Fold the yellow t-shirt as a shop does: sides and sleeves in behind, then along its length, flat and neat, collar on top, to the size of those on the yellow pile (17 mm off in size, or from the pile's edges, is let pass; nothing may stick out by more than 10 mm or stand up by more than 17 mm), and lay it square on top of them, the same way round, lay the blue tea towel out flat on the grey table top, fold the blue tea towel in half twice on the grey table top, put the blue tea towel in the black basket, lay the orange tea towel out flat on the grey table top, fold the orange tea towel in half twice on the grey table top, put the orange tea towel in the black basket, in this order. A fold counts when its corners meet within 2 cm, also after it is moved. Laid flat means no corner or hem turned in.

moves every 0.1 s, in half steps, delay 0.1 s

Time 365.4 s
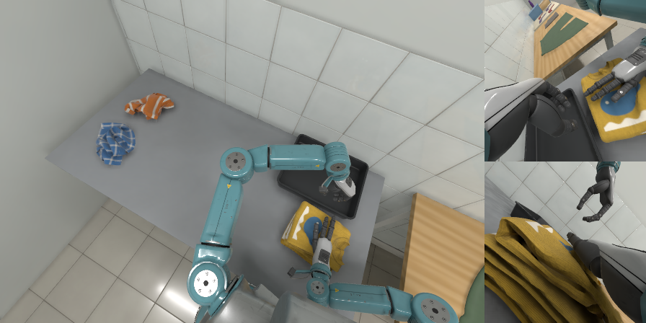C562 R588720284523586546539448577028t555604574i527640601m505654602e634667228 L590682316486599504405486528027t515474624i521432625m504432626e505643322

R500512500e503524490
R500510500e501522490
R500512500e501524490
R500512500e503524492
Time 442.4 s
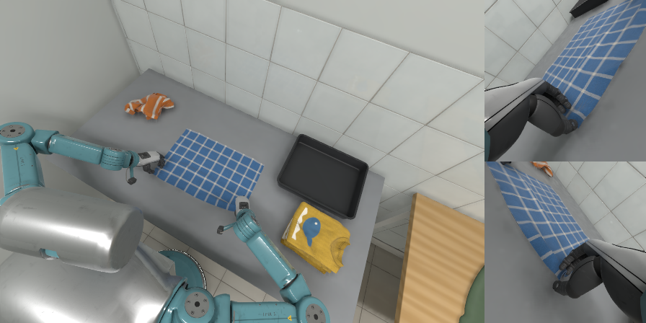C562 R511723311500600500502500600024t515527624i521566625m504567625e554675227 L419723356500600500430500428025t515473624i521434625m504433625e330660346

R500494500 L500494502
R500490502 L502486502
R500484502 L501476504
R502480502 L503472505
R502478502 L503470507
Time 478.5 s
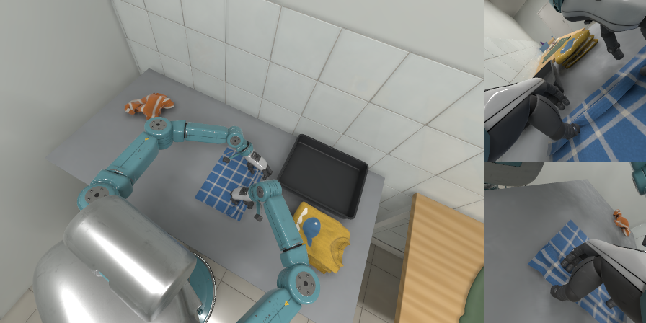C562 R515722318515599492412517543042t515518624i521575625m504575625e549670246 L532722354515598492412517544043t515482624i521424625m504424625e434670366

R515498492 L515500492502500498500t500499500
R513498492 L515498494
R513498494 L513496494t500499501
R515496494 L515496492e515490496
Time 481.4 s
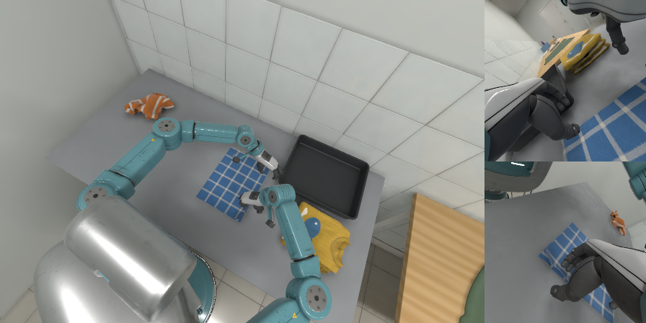C562 R523715312516598492412517544042t515518624i521575625m504575625e554667239 L542715351516598492412518543043t515482624i521424625m504425625e443666363

R482492483 L501492522
R481494481 L502494527
R479496481 L502496529
R478498483 L502498529
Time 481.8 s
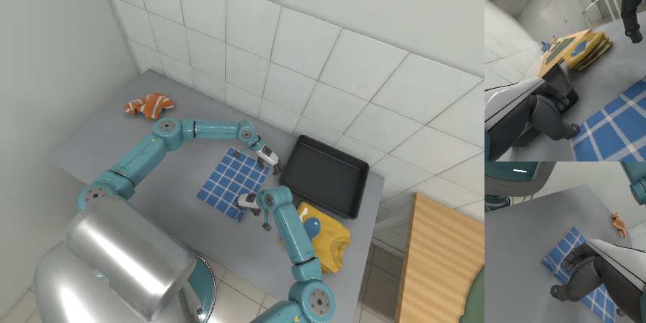C562 R519713309516598492412517544042t515518624i521575625m504575625e555665237 L542713356516598492412518543043t515482624i521424625m504425625e444666362

R482498485 L503500523
R489500490 L502500514
R495500495 L501500506
hold
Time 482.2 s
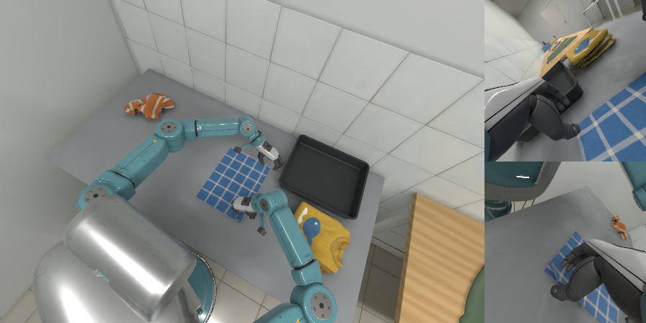C562 R516713306516598492412517544042t515518624i521575625m504575625e556666236 L542713361516598492412518543043t515482624i521424625m504425625e446666362

L500500500
hold
hold
R500504498 L494498501502496502500
R500508498 L486496502502492502500
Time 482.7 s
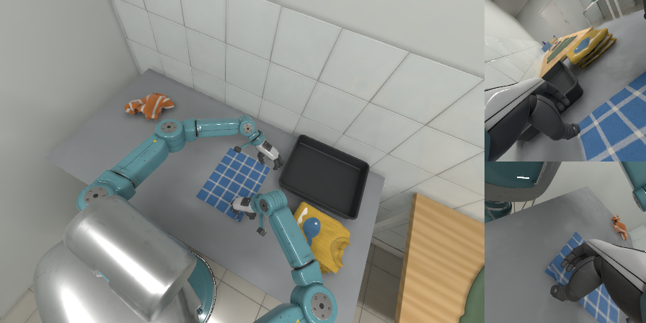C562 R515713306515599492412517544042t515518624i521575625m504575625e556666236 L542713361516598492411517543043t515482624i521424625m504425625e446666362

R501512494500502502500 L473492506501486504500
R503516492501504504500 L463488507503480507500
R503520492501504504500 L457488504503478508500e450464523
R503518494502504502500 L455488501503478508500
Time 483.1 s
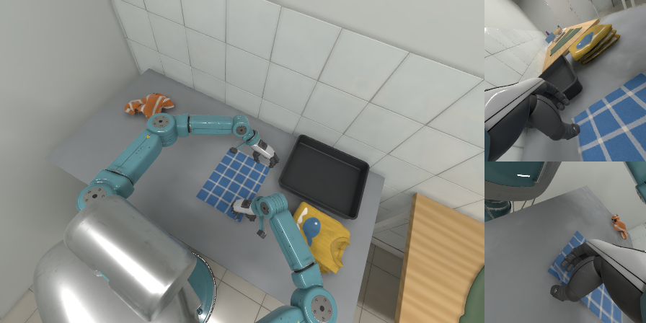C562 R516715305514599492412516545042t515518624i521575625m504575625e557667234 L537711362513599495407514534043t515482624i521424625m504425625e439663365

R505516497 L453488503501476506500
R505516497 L453488501501474506500
R505514497 L456488499501474506500
R507512497 L456488498499474506500
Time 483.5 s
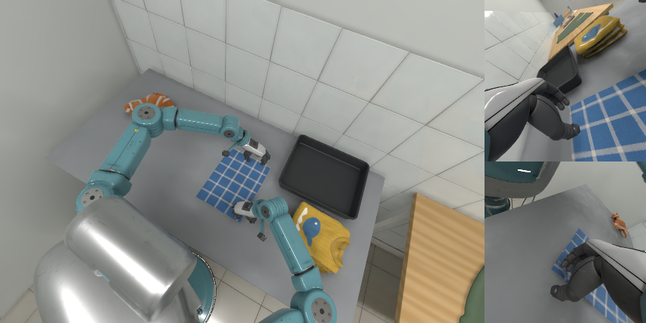C562 R516719303513599493413515547042t515518624i521575625m504575625e557670232 L526709363508600499402508515043t515482624i521424625m504425625e428656369

R506512499 L456490498499474506500
R504510499 L460492498499476506500
R504506499 L470492498499482504500
R502504498 L480494497499488504500
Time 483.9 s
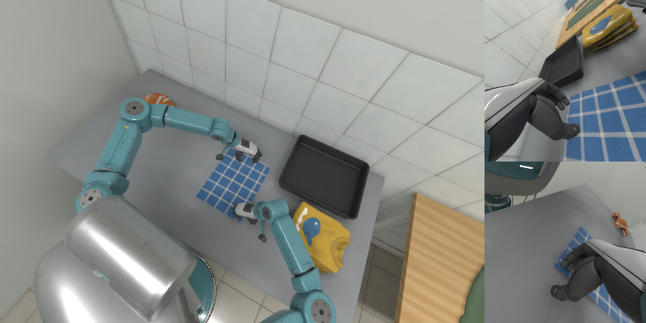C562 R517721303513599493413515547042t515518624i521575625m504575625e557671231 L518707362505600500400505499043t515482624i521424625m504425625e420652370

hold
R500500500 L498502500500498502500
hold
L500500500
R500500500
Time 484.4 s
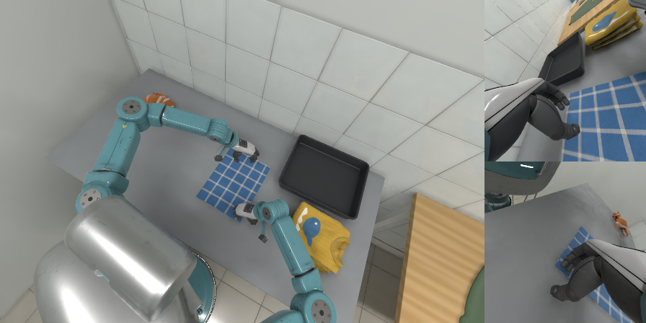C562 R518722303513599493413515547042t515518624i521575625m504575625e557671231 L515706362503600500400503493043t515482624i521424625m504425625e418651370

R500504500
R500506500
R500508500
R502508498
R502508498
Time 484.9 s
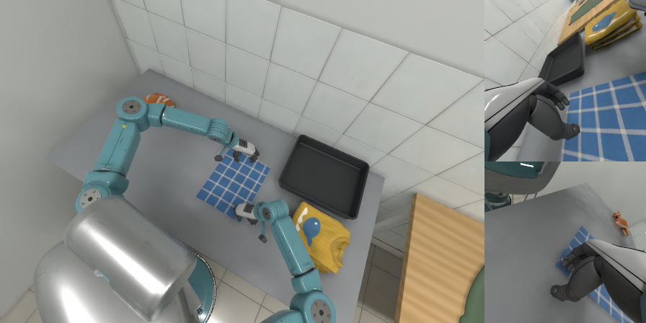C562 R518723303513599493413514547042t515518624i521575625m504575625e557672231 L515706362503600500400503493043t515482624i521424625m504425625e418651370

hold
Rm500501500
R502508498
Ri500501501m500502501
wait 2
R502494502500500500500i501502501
